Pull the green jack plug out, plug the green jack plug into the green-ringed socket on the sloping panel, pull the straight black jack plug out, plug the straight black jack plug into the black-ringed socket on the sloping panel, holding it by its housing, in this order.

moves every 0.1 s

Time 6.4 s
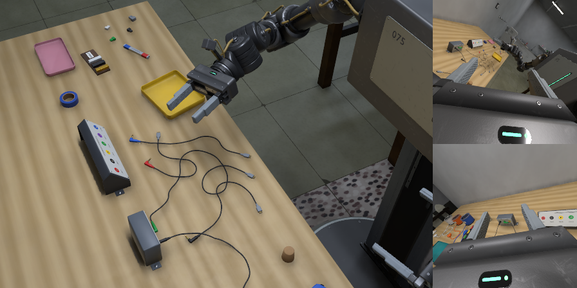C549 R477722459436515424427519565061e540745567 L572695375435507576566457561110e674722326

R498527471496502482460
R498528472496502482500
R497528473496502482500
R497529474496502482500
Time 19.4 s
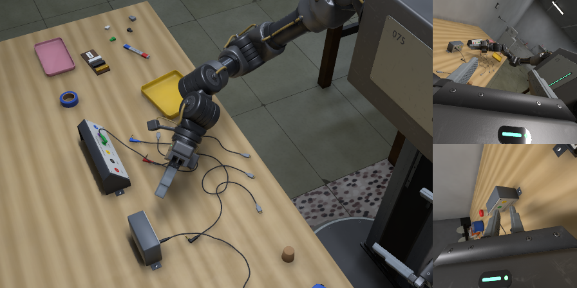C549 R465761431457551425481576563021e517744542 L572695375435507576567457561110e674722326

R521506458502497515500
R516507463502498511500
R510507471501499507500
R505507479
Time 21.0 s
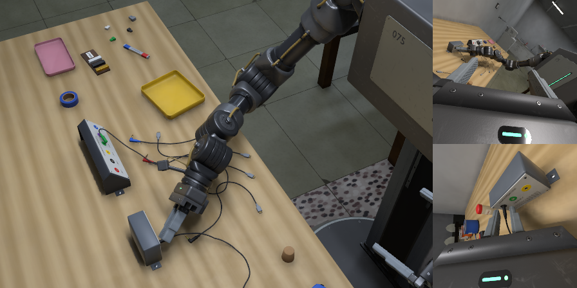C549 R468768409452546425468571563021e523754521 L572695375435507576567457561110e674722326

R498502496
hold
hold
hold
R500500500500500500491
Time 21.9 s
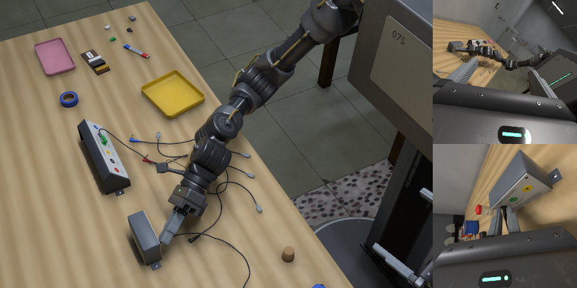C549 R467769408452546425469571563012e523754520 L572695375435507576567457561110e674722326

hold
hold
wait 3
R502500501
R505500503
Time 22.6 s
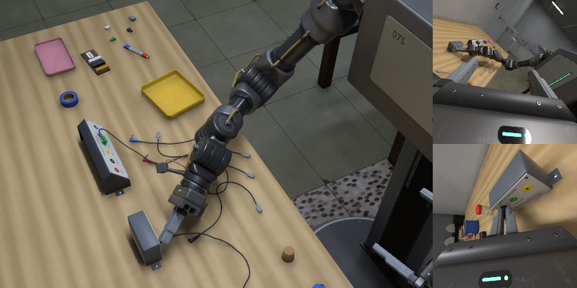C549 R467769408452546425469571563006e523754520 L572695375435507576566457561110e674722326

R508500504
R512499506
R514499507e508505507
R512499507e508505507
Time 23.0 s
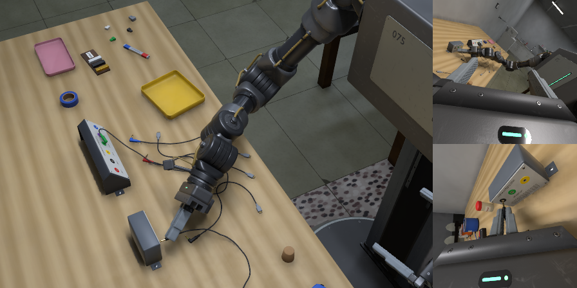C549 R471769410452546425469571563006e525755522 L572695375435507576567457561110e674722326

R507495510
R503490516500500498500
R497485524499501493500
R491481531498502488500
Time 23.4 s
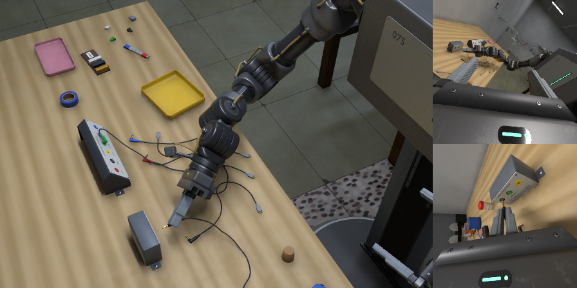C549 R472764418454548425474573563006e525754528 L572695375435507576567457561110e674722326

R486480536497503485500
R483482538497504482500
R481484540497504481500
R479487541497504480500
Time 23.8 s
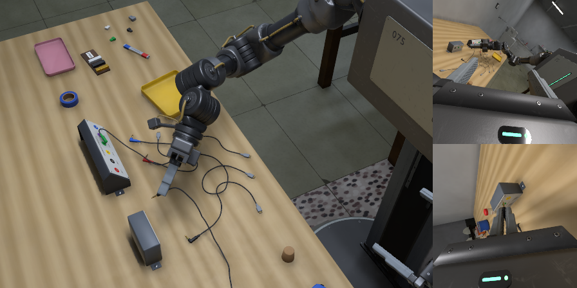C549 R465757434462555425496580560006e515744539 L572695375435507576567457561110e674722326

R478491541497504480500
R476493541497504480500
R475497540497503481500
R474501539497504481500
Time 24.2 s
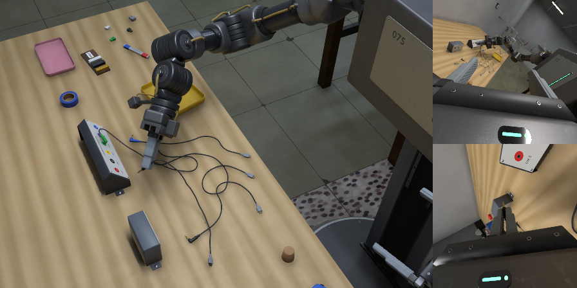C549 R454755451475560424522580556006e509733548 L572695375435507576567457561110e674722326

R472505539497504481500
R472509537497504482500
R473511530498503487500
R476513522499502492500
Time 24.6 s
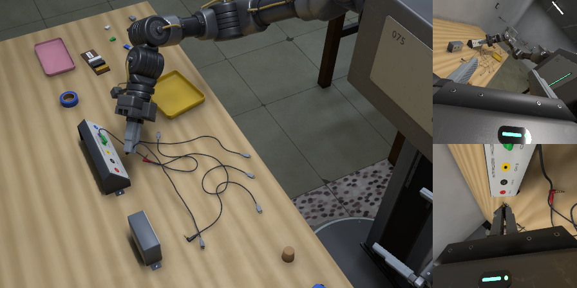C549 R444758464484562423541575552006e504725551 L572695375435507576567457561110e674722326

R482512512
R487510505
hold
R498502500
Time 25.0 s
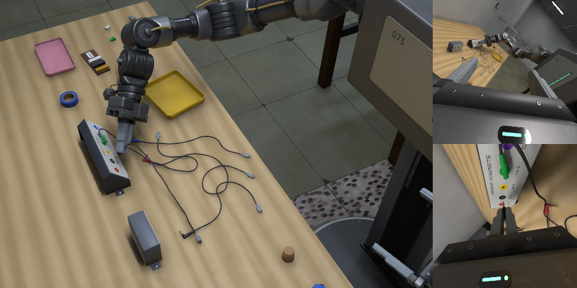C549 R438762467485562423544574551006e502723549 L572695375435507576567457561110e674722326

hold
hold
hold
hold
hold
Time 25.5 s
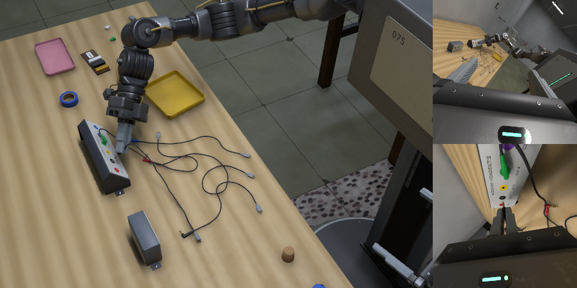C549 R438762467485562423544574551006e502723549 L572695375435507576567457561110e674722326

hold
R499501500499499499500
R497503499
R496503498499499499500
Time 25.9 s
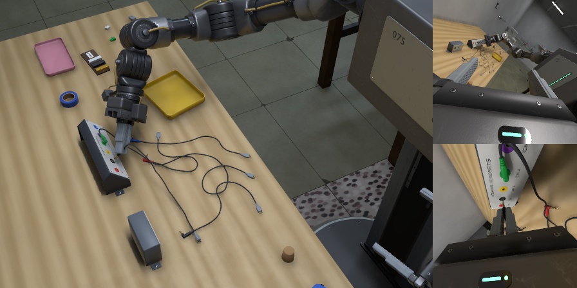C549 R438762467487562422544574551006e501723548 L572695375435507576567457561110e674722326

R496503498
R497503499
R497503499
hold
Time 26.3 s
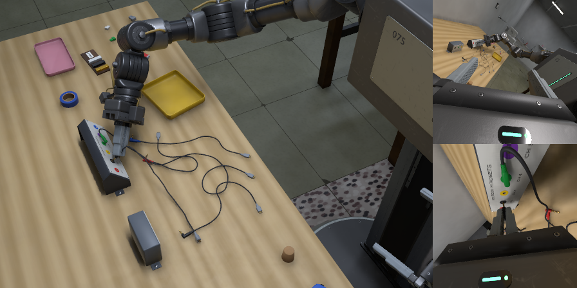C549 R436764466487561422544574551006e500723546 L573695375435507576567457561110e674722326

hold
hold
R498502499
R496503498
R495504498
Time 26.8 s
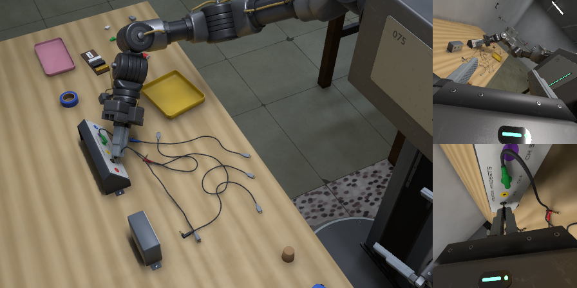C549 R436764466488561422544574551006e500722545 L573694375435507576567457561110e674722326

R494505498
R494506498
R493506498
R493506497
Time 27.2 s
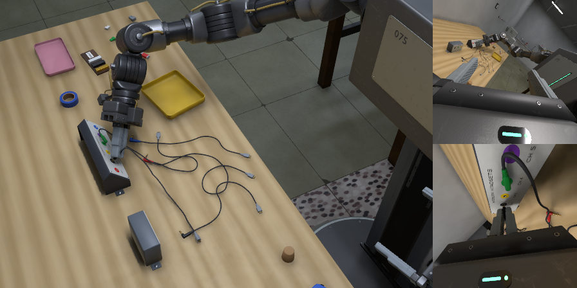C549 R436764466488561422544574551006e499722544 L573694375435507576567457561110e674722326

R492507496
L496501499
R491508496
hold
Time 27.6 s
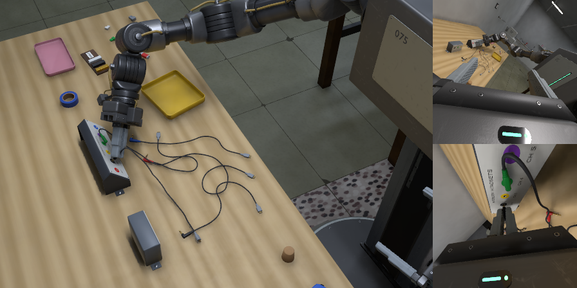C549 R435764466488561422544574551006e498722543 L574694376435507576567457561110e674722326

hold
hold
hold
R493506496
R496503498
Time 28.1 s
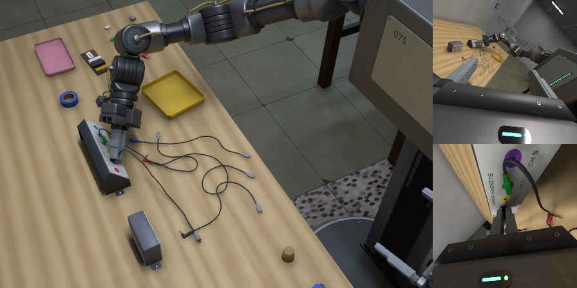C549 R434765465488561422544574551006e498722543 L573695375435507576567457561110e674722326

R500499501 L498500500
R501498501
hold
hold
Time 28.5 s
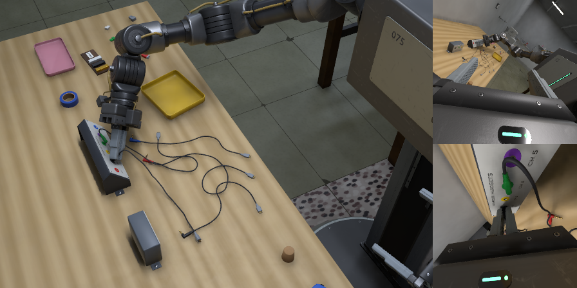C549 R434765465487562422544574551006e499722544 L572695375435507576566457561110e674722326

hold
R501498501500500500518
R501498501
hold
hold
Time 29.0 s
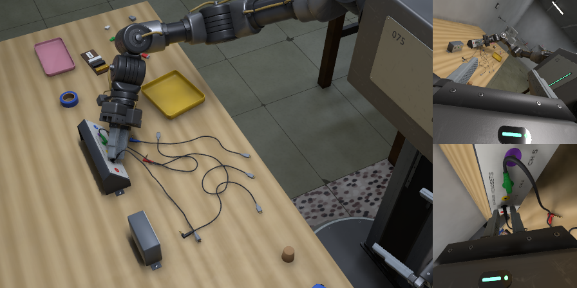C549 R435765465487562422544574551024e499722544 L572695375435507576567457561110e674722326

hold
hold
R500499502500500500526
R500496507
